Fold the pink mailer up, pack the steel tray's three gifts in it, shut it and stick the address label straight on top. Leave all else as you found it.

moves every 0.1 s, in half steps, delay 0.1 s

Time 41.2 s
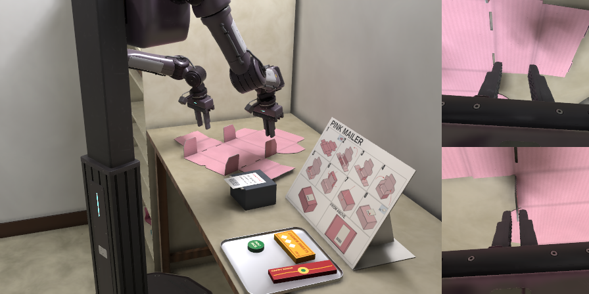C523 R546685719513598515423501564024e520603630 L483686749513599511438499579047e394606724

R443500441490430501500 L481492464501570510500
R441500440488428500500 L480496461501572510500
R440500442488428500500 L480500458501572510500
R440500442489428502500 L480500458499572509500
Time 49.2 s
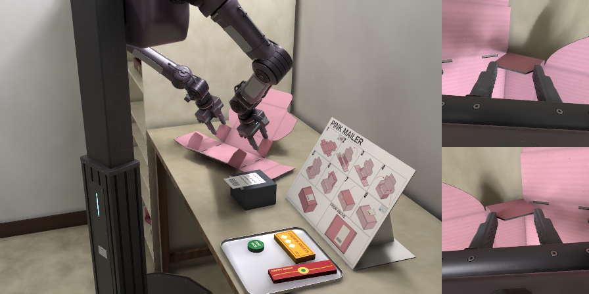C523 R537690711535587535438549439050e537592619 L497690751535587535561451562049e403594747

R479508474461498537500e482518524 L474508478463502538500
R478508471457498541500e477518547 L471508479458502542500
R478510471459500540500e475516560 L471508479461500541500
R477510473464500536500 L471510479466500537500
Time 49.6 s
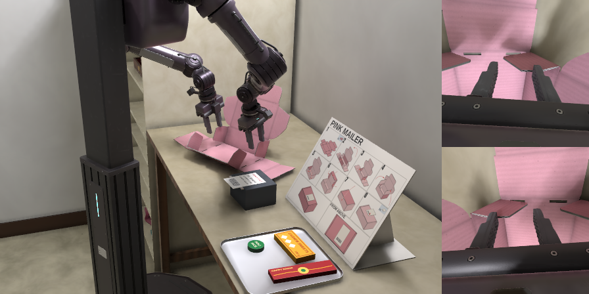C523 R533689707513598514431519431048e534595623 L493689747514598513570481569047e407597743

R484498480476500522500 L479512484477500523500
R490486486488500511500 L490512493
R482472481489500510500 L501512506507500493500
R471464471486500515500 L511510517520500480500
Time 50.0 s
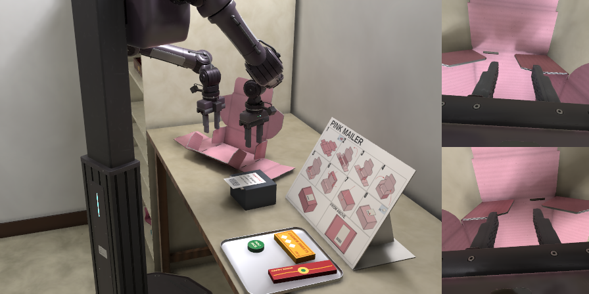C523 R530686703498600498429498429048e531596631 L492689745505600504570493571046e413599741

R466474468479500522500 L513514520530500472500
R466490471472500527500e511474564 L515518522536500466500
R470508473473500527500e517464569 L507518514525500476500
R475524472477500521500e503476557
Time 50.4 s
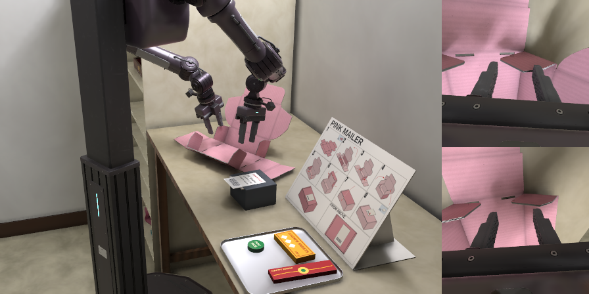C523 R523683697483597484431476431048e532594637 L495690748526593525566464566048e404597744

R483522479487500513500e494490534
hold
hold
hold
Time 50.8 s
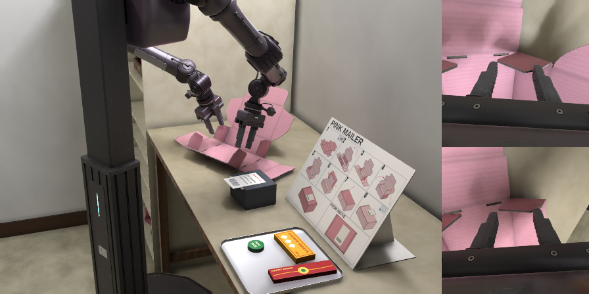C523 R520687694475594476434465434048e532591645 L496690749528592528565461565049e403596745

hold
hold
R500512500
R503522499498498499500
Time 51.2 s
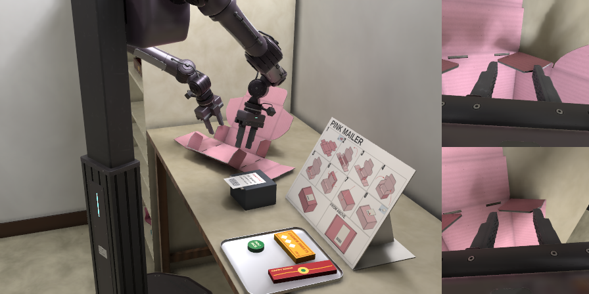C523 R520688694475594476434465434048e532591645 L496690749528592527565461565048e403596745

R503522499
R505522503502500497500
R514520512513502487500
R525518521526502474500
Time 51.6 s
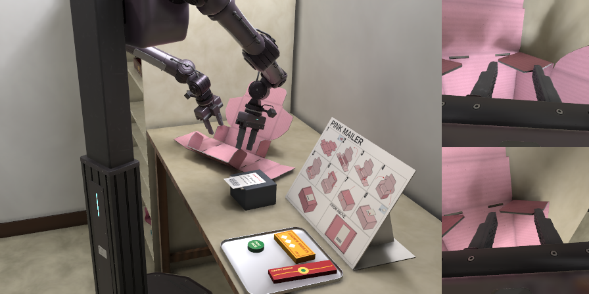C523 R521688695476594475434465433051e531590648 L496690749528592527565461565048e403596745

R526518522534500467500
R522516517535500465500
R516516513535500465500
R514514512535500465500 L491514496494500506500
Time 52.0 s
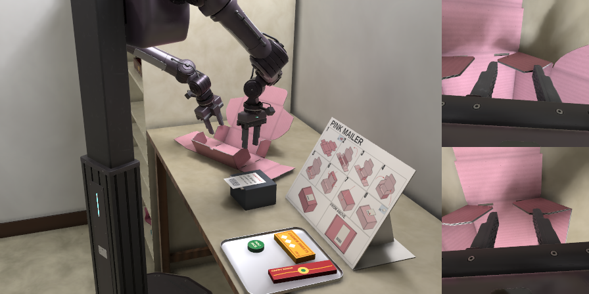C523 R528688701498600497430496429047e535591635 L496690749528592528565461565049e403596745

R509512508534500467500 L485512490482500520500
R505512503530500472500 L478510483469500532500e545516479
R501512498518500483500 L474508478464500536500
R497512493507500493500 L474508478468502534500
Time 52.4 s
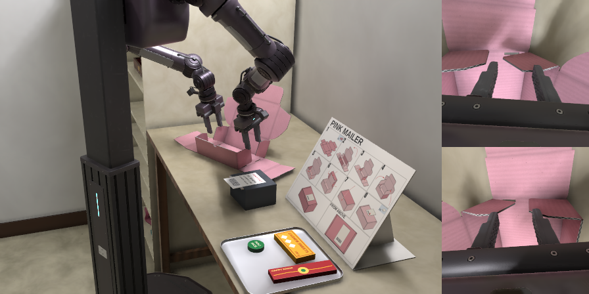C523 R531688704520596520432528432046e539590621 L493689747512599511569483570048e409598742

L477510480475502527500
L477514480481500518500
L477516480488500511500
L479516484493500507500
